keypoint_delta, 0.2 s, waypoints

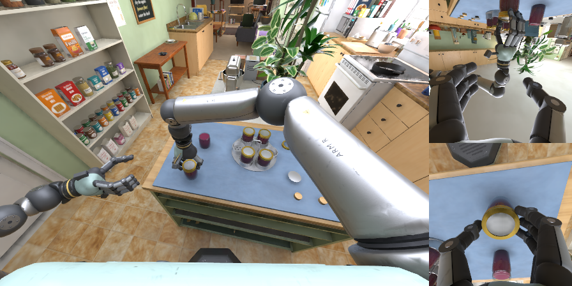R -115 559 367, 1 100 1, -97 0 23, 64, tips 0 -41 145, 23 33 147, 0 40 147, -23 34 147. L -291 428 263, 90 2 43, -43 -1 90, 84, tips 0 51 145, 23 -50 146, 0 -50 147, -23 -50 147. Base. Camera 1544, 0 74 67, 100 0 0

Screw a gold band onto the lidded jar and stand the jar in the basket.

R501503500470500473529500523t500508499i500495499m500496500r500495499 L500501500499499504502499496t500499500i500499500m500500500r500500500 B500500500
